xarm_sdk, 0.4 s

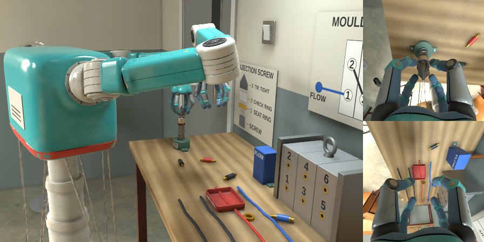R 380 -336 269, -3 -29 -96, 42 -87 25, 50, tips 0 -32 123, 32 0 123, 0 32 123, -32 0 123. L 500 6 159, 0 0 -100, 50 -86 0, 36, tips 0 25 123, 25 0 123, 0 -25 123, -25 0 123. Base. Camera -332 -1177 520, 55 79 -27, 82 -57 0
right.set_servo_cartesian([380.4, -336.2, 268.7, 165.1, 8.3, 23.5])
right.set_gripper_position(339)
right.move_thumb(0.0, -31.9, 123.1)
right.move_index(31.7, 0.0, 123.3)
right.move_middle(0.0, 31.7, 123.3)
right.move_ring(-31.7, 0.0, 123.3)
left.set_servo_cartesian([500.0, 6.2, 158.8, 179.8, -0.1, 30.3])
left.set_gripper_position(245)
left.move_thumb(0.0, 24.8, 122.8)
left.move_index(25.5, 0.0, 122.8)
left.move_middle(0.0, -24.9, 122.9)
left.move_ring(-25.2, 0.0, 122.9)
base.move(0.0, 0.0, 0.0)

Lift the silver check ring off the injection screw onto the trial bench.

right.set_servo_cartesian([380.5, -336.0, 268.7, 165.1, 8.3, 23.5])
right.set_gripper_position(337)
right.move_thumb(0.0, -32.1, 123.1)
right.move_index(31.8, 0.0, 123.5)
right.move_middle(0.0, 31.8, 123.5)
right.move_ring(-31.8, 0.0, 123.5)
left.set_servo_cartesian([499.8, 6.1, 158.8, 179.6, 0.0, 4.5])
left.set_gripper_position(16)
left.move_thumb(0.0, 10.7, 118.7)
left.move_index(8.2, 0.0, 117.3)
left.move_middle(0.0, -6.4, 116.8)
left.move_ring(-6.9, 0.0, 116.8)
